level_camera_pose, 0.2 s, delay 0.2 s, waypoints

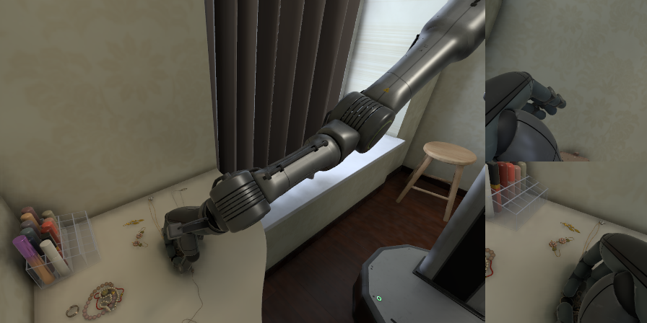R -147 445 314, -27 94 -21, -61 0 80, 2, tips 21 41 128, 22 69 130, 8 52 81, -11 48 73, -25 48 66. L 243 87 82, -87 35 35, 48 43 76, 114, tips 18 13 147, 25 -124 148, 5 -124 149, -15 -125 145, -33 -123 122. Camera 443, 0 53 85, 100 1 0
R463611328473594479439500580002t500500500i500500500m500500500r500500500l500500500 L561522270413535535548543576114t500500500i500500500m500500500r500500500l500500500

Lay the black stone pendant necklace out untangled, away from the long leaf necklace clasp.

R463610328473594479439500580001t500505498i500496498m500500496r499500498l500501497
